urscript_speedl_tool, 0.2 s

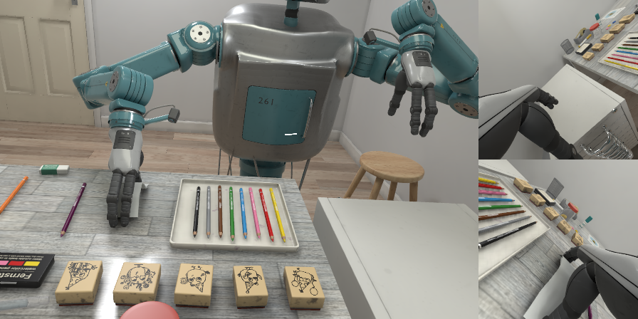R -174 378 581, 0 100 -4, 6 -4 -100, 96, tips 15 -29 113, 21 115 118, 4 120 116. L 363 213 715, 0 100 0, -5 0 100, 96, tips 15 12 123, 21 -106 124, 4 -106 125. Camera 380, 4 42 91, 100 -9 0

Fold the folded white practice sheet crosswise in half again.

speedl(in_tool([-0.001, 0.003, 0.000, 0.00, 0.00, 0.00]), a=5) # right
rq_move(0) # right
set_thumb([0.001, 0.031, 0.013]) # right
set_index([0.000, -0.018, 0.005]) # right
set_middle([0.000, -0.010, 0.003]) # right
speedl(in_tool([0.000, 0.000, 0.000, 0.00, 0.00, 0.00]), a=5) # left
rq_move(0) # left
set_thumb([0.000, 0.000, 0.000]) # left
set_index([0.000, 0.000, 0.000]) # left
set_middle([0.000, 0.000, 0.000]) # left
